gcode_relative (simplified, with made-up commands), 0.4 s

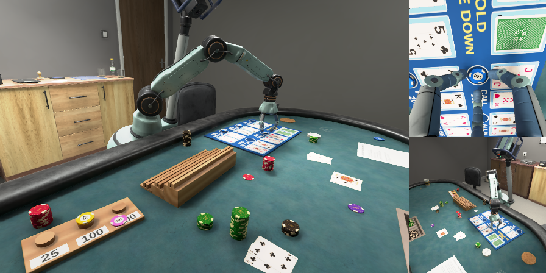R 384 441 794, 0 0 -100, 79 -61 -1, 44, tips 0 -30 147, 26 16 147, -26 15 147. Base. Camera 776 -656 1148, -55 76 -35, 80 60 5

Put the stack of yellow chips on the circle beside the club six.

G91 G1 X-1.7 Y-39.1 Z22.6 A0.0 B0.0 C0.0 S48.7
M100 (thumb) 0.0 -1.9 0.0
M100 (index) 1.8 0.7 -0.1
M100 (middle) -1.4 0.5 -0.1
